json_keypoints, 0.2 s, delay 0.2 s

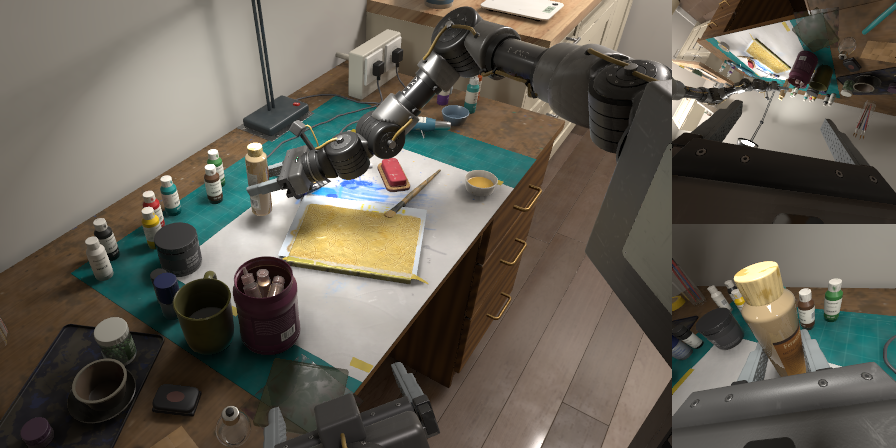R 588 -627 92, 90 -24 -38, -26 -97 0, 43. L 531 66 333, -4 -87 -50, 97 9 -22, 110. Camera 580 355 792, -12 -75 -64, -99 17 -1
{"right": {"points": [480.4, -598.2, 136.8, 596.1, -596.3, 91.9, 579.6, -657.5, 91.6]}, "left": {"points": [535.0, 169.9, 392.8, 593.9, 71.7, 318.6, 467.7, 60.1, 347.6]}}

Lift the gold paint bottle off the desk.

{"right": {"points": [480.3, -598.2, 182.8, 594.7, -601.2, 138.1, 581.0, -652.5, 137.9]}, "left": {"points": [534.6, 170.3, 393.0, 593.5, 72.1, 318.8, 467.3, 60.5, 347.8]}}
